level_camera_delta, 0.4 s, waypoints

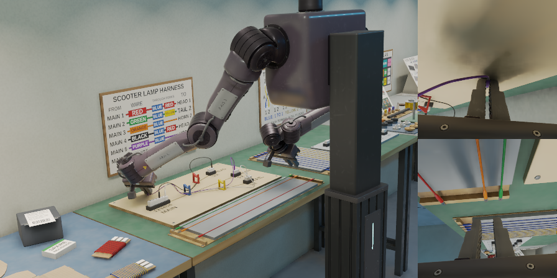R 299 589 1920, 48 70 53, -74 0 67, 15. L -261 634 1815, 18 71 68, -97 0 25, 4. Base. Camera 1442, -1 24 97, 100 5 0

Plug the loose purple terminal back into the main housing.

R500500500 L502484498500500500496 B500500500
